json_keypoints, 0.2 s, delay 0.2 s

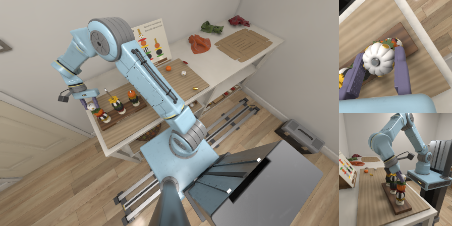R 480 318 196, -50 23 -84, 42 91 0, 41. Camera -8 147 702, 37 -27 -89, -58 -81 0
{"arm": {"points": [539.9, 290.1, 296.6, 467.3, 290.1, 196.3, 493.0, 345.7, 196.3]}}

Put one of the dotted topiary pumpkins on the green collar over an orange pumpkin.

{"arm": {"points": [539.3, 289.5, 287.0, 464.2, 284.3, 186.5, 496.0, 351.5, 186.7]}}
